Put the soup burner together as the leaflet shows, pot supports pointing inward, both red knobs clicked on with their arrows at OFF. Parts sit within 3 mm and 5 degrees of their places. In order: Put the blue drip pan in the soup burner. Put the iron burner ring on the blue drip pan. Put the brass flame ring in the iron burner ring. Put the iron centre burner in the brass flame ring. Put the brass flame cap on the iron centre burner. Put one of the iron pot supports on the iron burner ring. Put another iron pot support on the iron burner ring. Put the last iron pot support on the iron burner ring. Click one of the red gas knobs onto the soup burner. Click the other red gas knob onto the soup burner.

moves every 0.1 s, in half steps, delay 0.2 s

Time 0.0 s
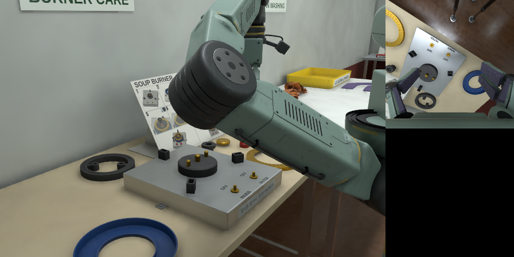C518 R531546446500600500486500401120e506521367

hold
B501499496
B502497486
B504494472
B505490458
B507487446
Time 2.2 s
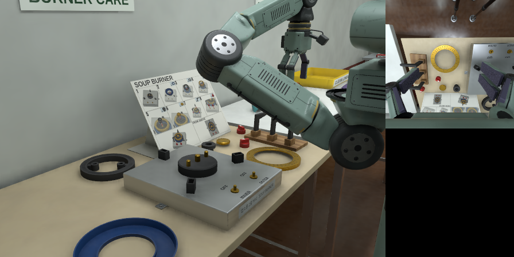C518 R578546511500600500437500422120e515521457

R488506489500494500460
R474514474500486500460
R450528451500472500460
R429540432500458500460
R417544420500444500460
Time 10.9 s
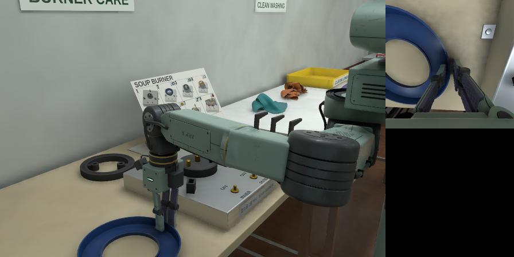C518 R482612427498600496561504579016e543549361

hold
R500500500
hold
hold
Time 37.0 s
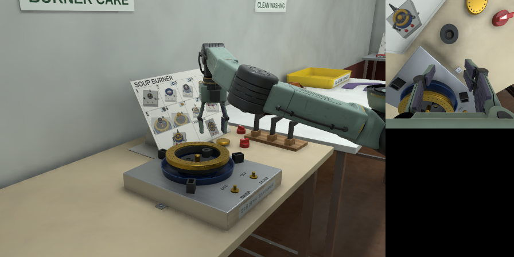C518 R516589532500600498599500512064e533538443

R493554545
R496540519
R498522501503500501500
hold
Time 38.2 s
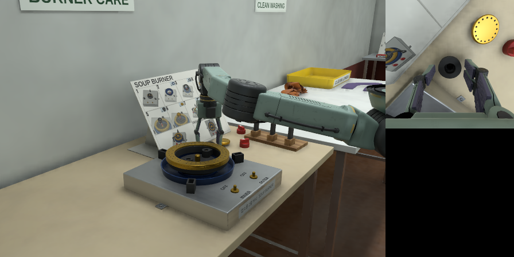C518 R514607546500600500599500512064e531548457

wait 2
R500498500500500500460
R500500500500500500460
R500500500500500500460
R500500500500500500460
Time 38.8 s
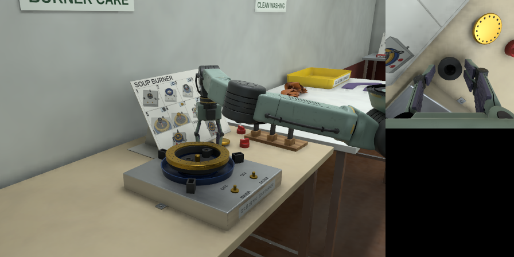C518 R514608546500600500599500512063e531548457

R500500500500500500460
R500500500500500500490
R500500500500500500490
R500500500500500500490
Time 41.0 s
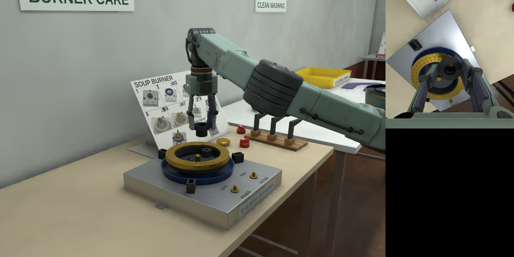C518 R506575500500600501595500532050e539533420

R489534445
R495532477499498498500
R500518496
hold
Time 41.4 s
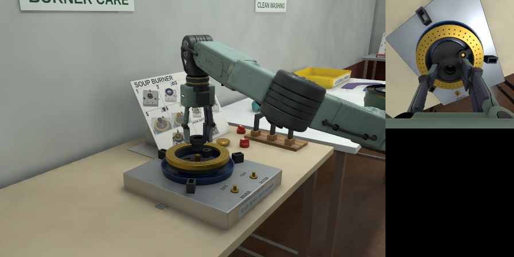C518 R503580483500600500593500537050e545536405

hold
hold
R501500502
R500504500
R500508500
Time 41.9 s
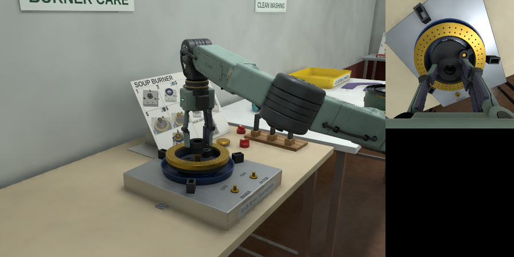C518 R503582483500600500593500537050e545537405

R500510500
R500510500
R500510500
R500510500
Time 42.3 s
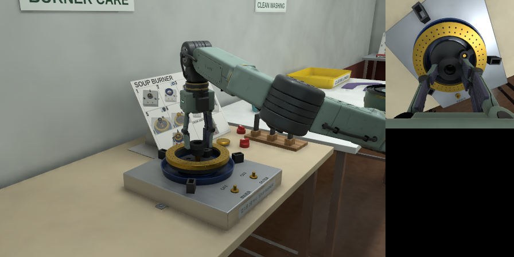C518 R503584483500600500593500537050e544538404

R500510500
R500510500
R500510500
R500510500
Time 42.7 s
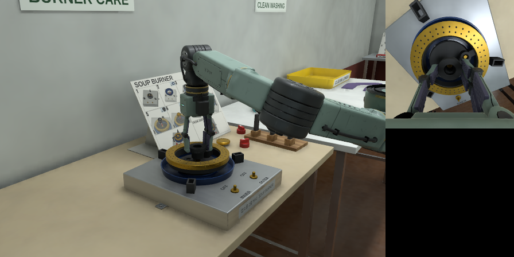C518 R503586483500600500593500537050e544539404

R500510500
R500506500
R500502500
hold
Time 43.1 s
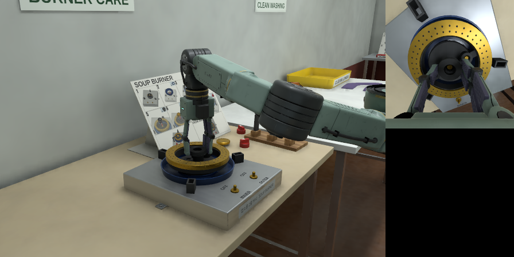C518 R503589483500600500593500537050e544540404

hold
R500502500500500500513
hold
hold
hold
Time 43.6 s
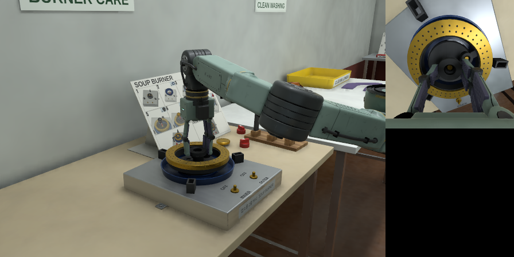C518 R503589483500600500593500537051e544540404

hold
hold
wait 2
R500482500
R503462508
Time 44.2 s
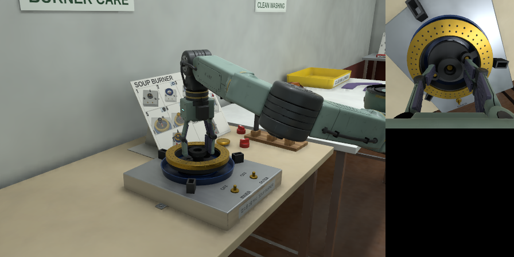C518 R503589483500600500593500537063e544540404

R513450539500498500500
R525456577500494500500
R533480609498492501500
R537506623500490500500
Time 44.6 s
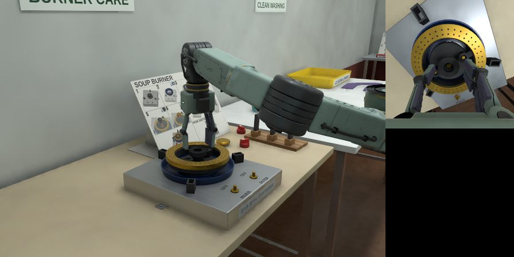C518 R504583486500600500593500538063e544537407

R539524626500490500500
R538532625500488500500
R539536626501486502500e475510603
R539538626501486502500e479518605
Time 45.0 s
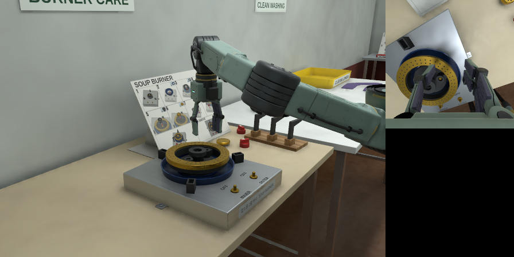C518 R511582510500600500590500544063e538533425

R538538625503486501500e485520611
R537538623503488501500e495514609
R537542623503488501500e502518612
R538546620501490502500e508524613
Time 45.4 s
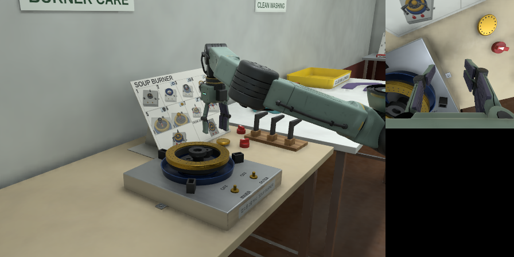C518 R520591539500600499584500554063e533537453

R533550605500492500500
R524552584501494502500
R514546553503496501500
R505534523503498501500
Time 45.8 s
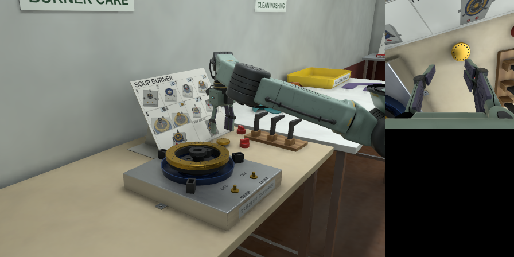C518 R527599560500600499581501559063e535541471

R500520504
hold
hold
hold
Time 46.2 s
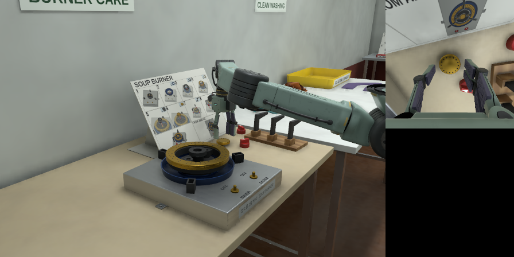C518 R529606568500600499580500560063e536545478

R497512499
R497524499
R499528498
R499520498
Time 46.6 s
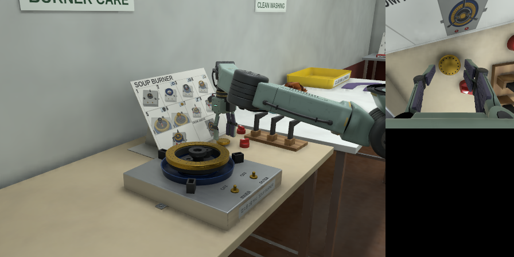C518 R529609568500600500580500560063e536546477

R499512498500498500500
hold
hold
hold
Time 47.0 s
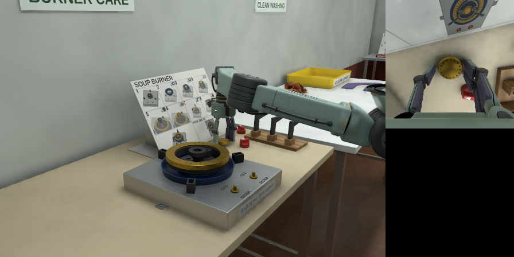C518 R529612567500600500579500561063e535547477

R500500500500500500460
R500500500500500500460
R500500500500500500460
R500500500500500500460
R500500500500500500460
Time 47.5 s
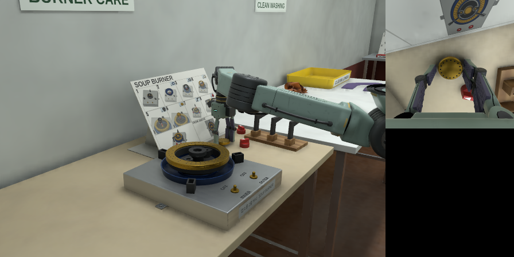C518 R529612567500600500579500561053e535547477

R500500500500500500490
R500500500500500500490
R500500500500500500490
hold
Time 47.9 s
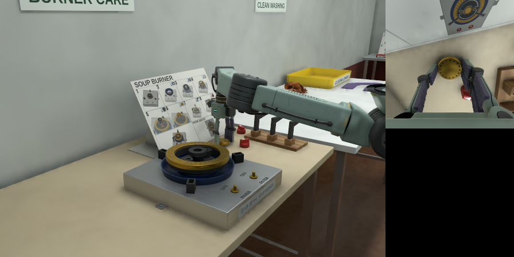C518 R529612567500600500579500561052e535547477

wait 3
R499484498
R496468490500502500500
R486452459500512500500
R475444423500524500500
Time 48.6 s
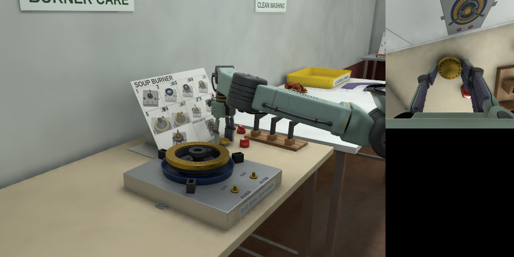C518 R529610567500600500579500561052e535547477

R468442397500538500500
R464444383500548500500
R465448380499556498500
R464448379499562498500
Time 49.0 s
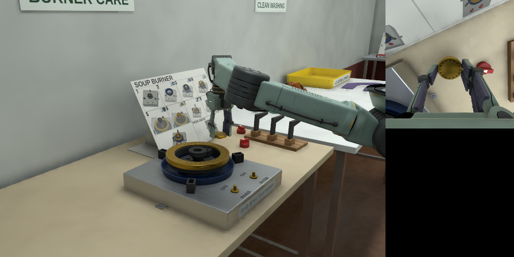C518 R524599550499600501590501543052e533541463

R462448375497566499500
R463450377497568499500
R464450379497566499500
R463452377499564498500
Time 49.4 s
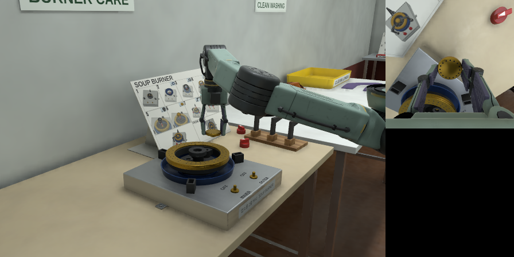C518 R516588525499600501600501500052e533538439

R461456374499562498500
R461466378499556498500
R465486388497546499500e532504423
R472508407497532499500e533496437
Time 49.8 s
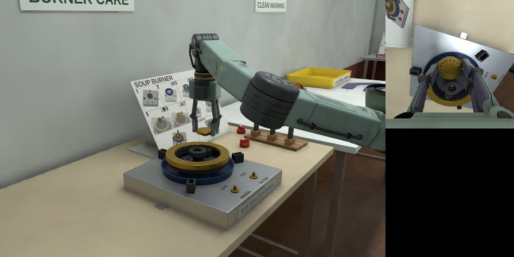C518 R508579500500600501590500456052e537539419

R483522442498520501500e522498460
R492526476
R498520497500504500500
R500508500
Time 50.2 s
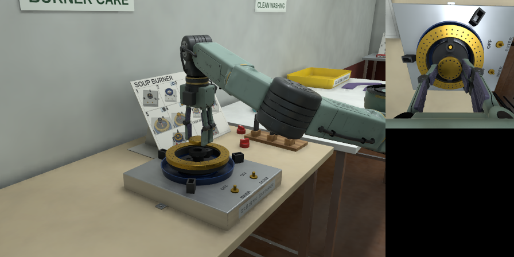C518 R503581483500600501579500438052e544540405

hold
hold
R500502500
R500506500
R500510500
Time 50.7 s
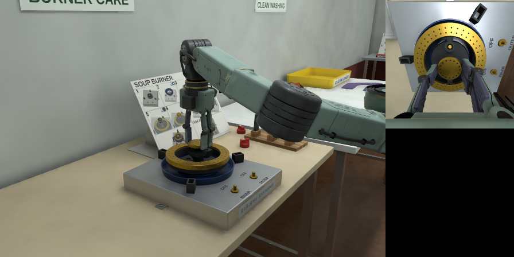C518 R503582483500600501578500438052e543540405

R500510500500498500500
R500510500
R500510500
R500510500
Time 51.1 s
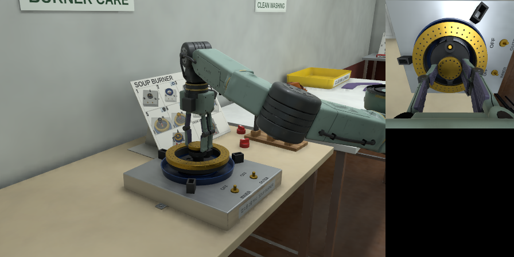C518 R502584483500600500579500438052e543541405

R500506500
hold
hold
R500502500500500500513
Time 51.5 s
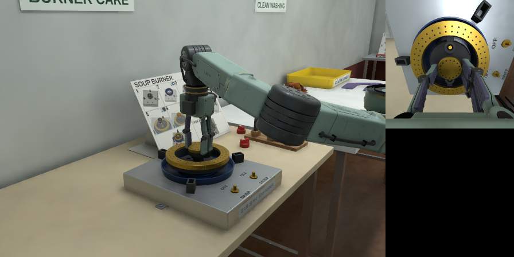C518 R502586483500600500579500438052e543542404

hold
hold
hold
hold
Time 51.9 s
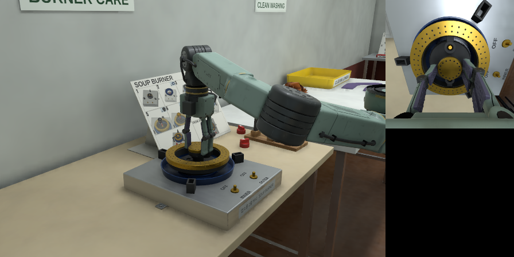C518 R502586483500600500579500438059e543542404

hold
R501482502
R507464507
R531456535
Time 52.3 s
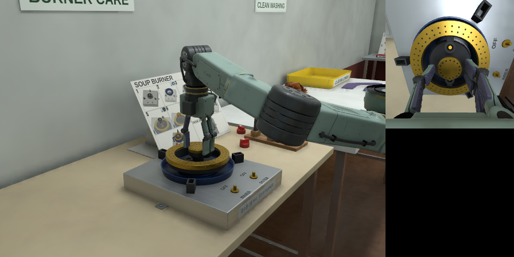C518 R502586483500600500579500439065e543542404

R555458565498502501500
R574470588
R582482597498502501500
R584496596498502501500
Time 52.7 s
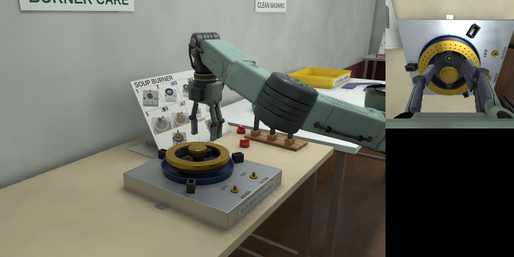C518 R510577492500600500578500438065e542537408

R585500598498504501500
R586502599
R582502597498502501500
R586502599498504501500
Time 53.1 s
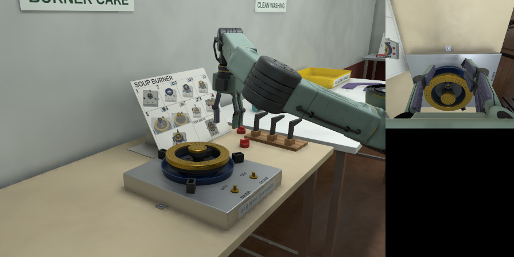C518 R528576513498600498577500436065e539532423

R584500600e491496605
R584502600500502500500e489512611
R584502600498502501500e500508616
R584504596498504501500
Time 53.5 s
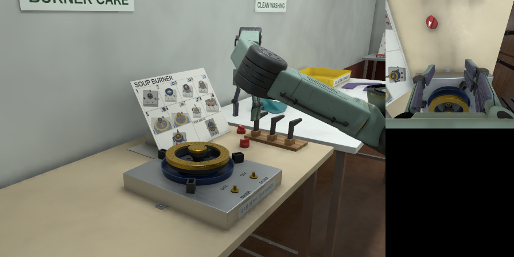C518 R546576533498600497576500435065e537528443

R584504596
R585506598501502502500
R582510597499502503500
R573520586
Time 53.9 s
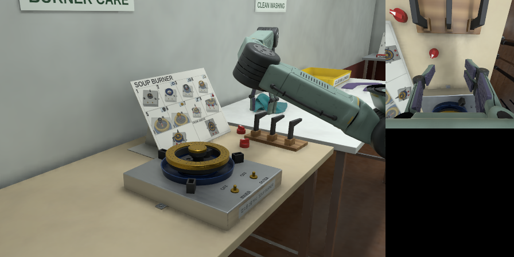C518 R564577554497600495575499434065e539528468

R562528572501502502500
R537532543
R514528519
R502518506
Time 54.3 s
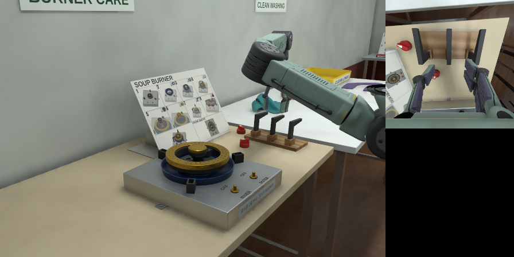C518 R580582571495600494574500433065e549530491

hold
hold
hold
hold
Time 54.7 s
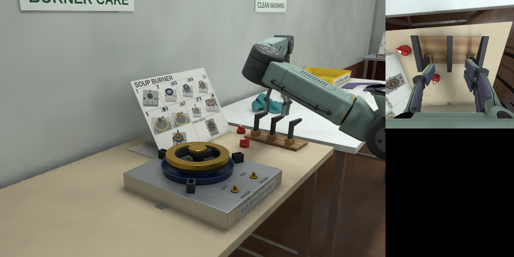C518 R580585572495600495574500433065e548531492

R499512498500500500461
R499526498
R498538497
R496542498500502500500
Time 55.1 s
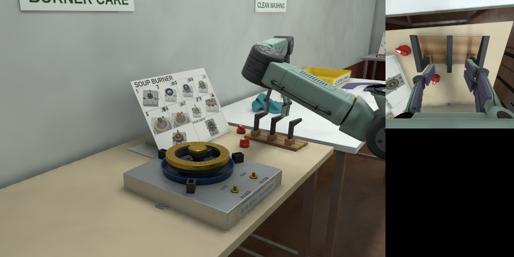C518 R580586572495600495574500433064e548531492

R499536498
R499526498
R499512498
hold
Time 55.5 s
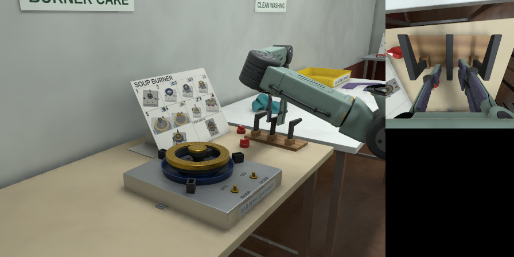C518 R579594571495600495573500432033e546535492

hold
R500500500500500500474
hold
hold
hold
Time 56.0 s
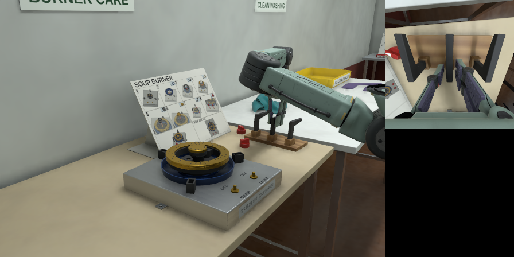C518 R579595571495600495573500432023e546535491

hold
hold
hold
hold
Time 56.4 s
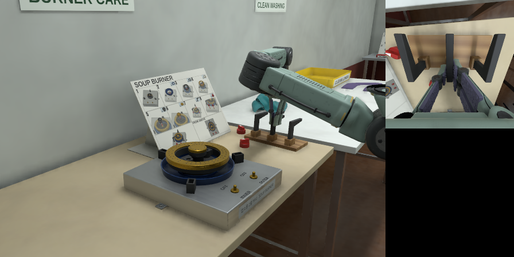C518 R579595571495600495573500432012e546535491

hold
hold
R501484502
R501464502
R500428500502498499500
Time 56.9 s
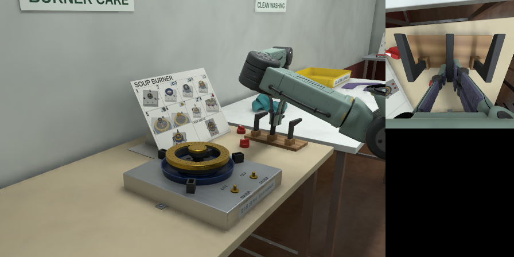C518 R579595571495600495573500432011e546535491

R495402492502496499500
R478394464500494500500
R458402437500492500500
R442430411501488497500
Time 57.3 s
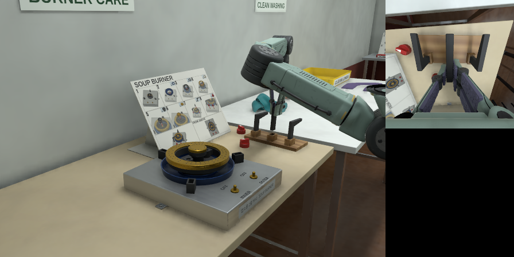C518 R579582571496600495574500433011e548530490

R431456397501486497500
R424478387499486498500
R424490387499486498500
R422496384499484498500
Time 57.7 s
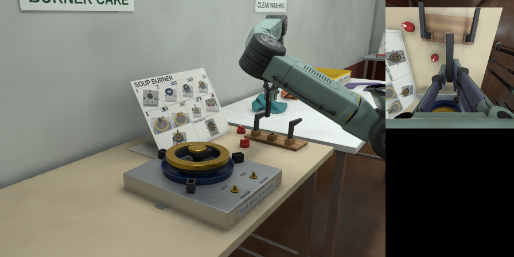C518 R566566551497600497580500440011e541523465

R423496385499482498500
R424496387500482500500
R424496387502482499500
R423496385502482499500
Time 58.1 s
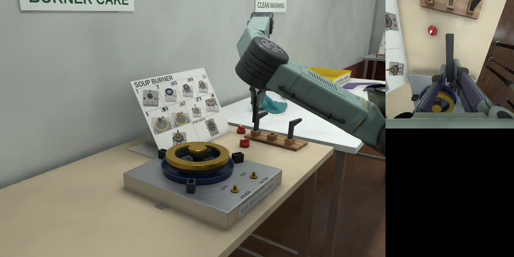C518 R552565531498600497586500448011e539525446

R422496384501482497500
R423496385499482498500
R424496387500482500500
R423496385500482500500
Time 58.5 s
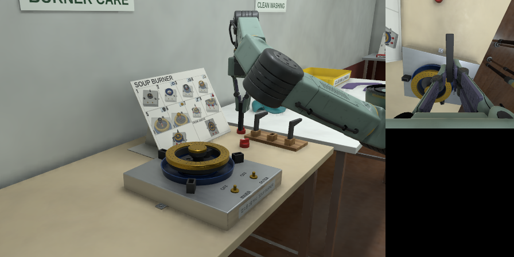C518 R536564507499600498591500460011e540529422

R423496385502482499500e544502420
R423498385500484500500e551488428
R423500385501484502500e547498435
R426510390501486502500e531518448
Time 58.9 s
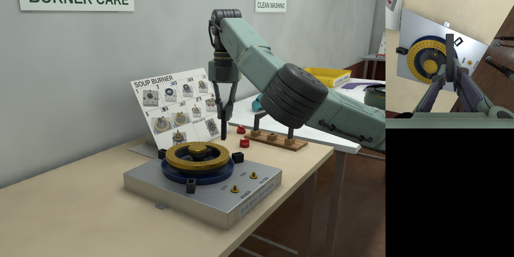C518 R520564484501600499596499471011e547533404

R427526395500488500500e532512456
R441546414500490500500e530504465
R457558435500492500500e521514470
R477554463
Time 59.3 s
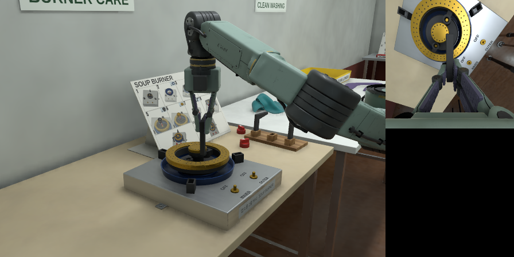C518 R504566461501600500598499481011e555534392

R490540485
R498520501
hold
hold
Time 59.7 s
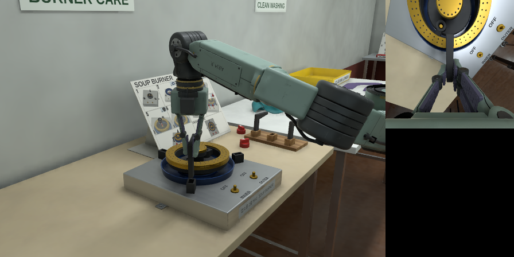C518 R498577451501600500599499485011e558538387

hold
R500500500
R500506500
R500510500
R501510502500498500500
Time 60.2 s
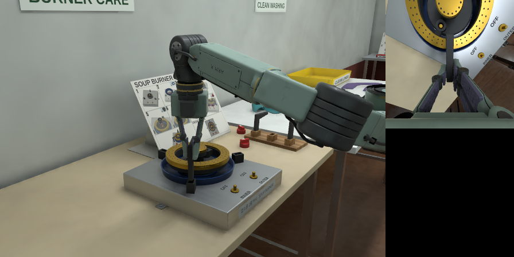C518 R498578452501600500599499485011e557538387

R501510502
R500510500
R500510500
R500510500
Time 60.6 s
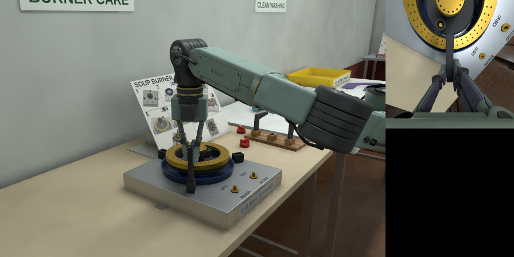C518 R498580452501600500599499486011e557539387

R501510502
R501510502
R501510502
R500510500
